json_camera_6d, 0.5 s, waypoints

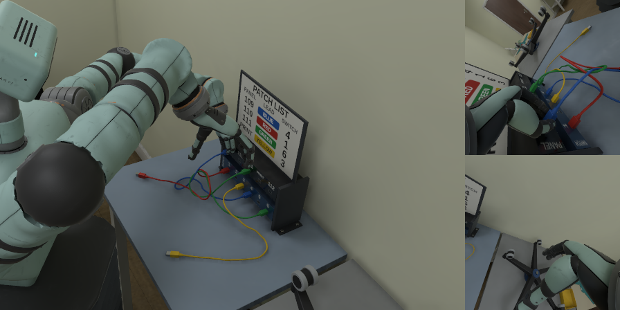R -23 5 841, -8 79 61, 100 9 1, 81, tips 13 -10 103, 18 89 104, 3 90 105. L -19 -20 1507, 9 73 68, -50 -56 66, 14, tips 15 -27 104, 17 -54 106, 6 -53 106. Base. Camera 1824, 8 -79 -61
{"right": {"position": [-0.023, 0.005, 0.841], "rotation": [0.043, -0.605, 0.795, 0.996, 0.091, 0.015], "gripper": 0.081, "thumb": [0.013, -0.010, 0.103], "index": [0.018, 0.089, 0.104], "middle": [0.003, 0.090, 0.105]}, "left": {"position": [-0.019, -0.020, 1.507], "rotation": [-0.859, 0.402, -0.317, -0.504, -0.557, 0.660], "gripper": 0.014, "thumb": [0.015, -0.027, 0.104], "index": [0.017, -0.054, 0.106], "middle": [0.006, -0.053, 0.106]}, "base": [0.000, 0.000, 0.000]}

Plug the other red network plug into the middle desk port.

{"right": {"position": [-0.025, 0.005, 0.839], "rotation": [0.044, -0.604, 0.796, 0.996, 0.088, 0.012], "gripper": 0.081, "thumb": [0.013, -0.010, 0.103], "index": [0.018, 0.089, 0.104], "middle": [0.003, 0.090, 0.105]}, "left": {"position": [-0.074, -0.026, 1.461], "rotation": [-0.766, 0.507, -0.395, -0.612, -0.388, 0.689], "gripper": 0.031, "thumb": [0.013, -0.018, 0.104], "index": [0.020, -0.060, 0.105], "middle": [0.005, -0.062, 0.105]}, "base": [0.000, 0.000, -0.001]}
